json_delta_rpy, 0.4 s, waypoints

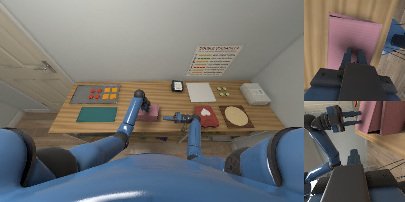R 415 -102 176, 11 98 -16, 8 -17 -98, 0. L 517 35 124, -1 -23 -97, -100 5 0, 20. Base. Head 0 57. Camera 99 0 910, 54 0 -84, 0 -100 0

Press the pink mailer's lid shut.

{"right": {"position": {"x": 0.8, "y": 0.4, "z": -0.8}, "rotation": {"roll": 0.1, "pitch": 0.0, "yaw": 0.0}}, "left": {"position": {"x": -3.9, "y": 0.1, "z": -21.8}}, "base": {"forward": 0.0, "left": -0.1, "turn_left": 0.0}}
